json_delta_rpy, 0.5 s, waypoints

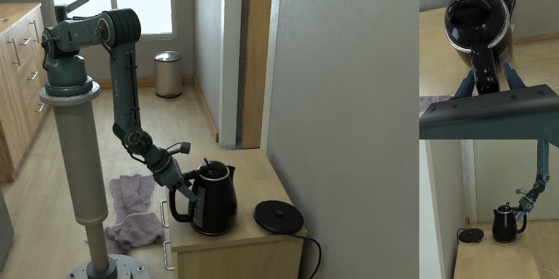R 332 -253 131, 59 6 -81, 11 -99 0, 60. Camera 232 -1162 793, 15 87 -48, 99 -17 1

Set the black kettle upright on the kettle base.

{"arm": {"position": {"x": -0.2, "y": -0.4, "z": -0.1}, "rotation": {"roll": 0.0, "pitch": 0.1, "yaw": -0.1}, "grip": 0.00}}
